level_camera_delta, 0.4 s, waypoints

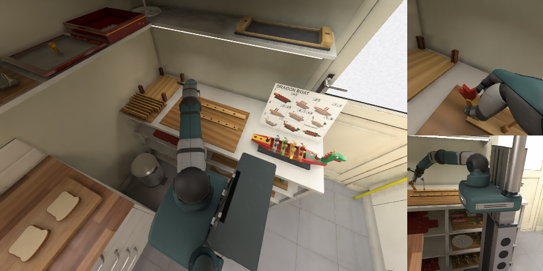R -125 761 956, -38 91 18, 43 0 90, 15, tips 15 25 124, 15 68 126, 6 43 74. Base. Head -65 55. Camera 1671, 0 82 57, 100 0 0

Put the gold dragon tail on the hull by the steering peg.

R498500501500502499500t500500501i500500500m500500499 B500500500
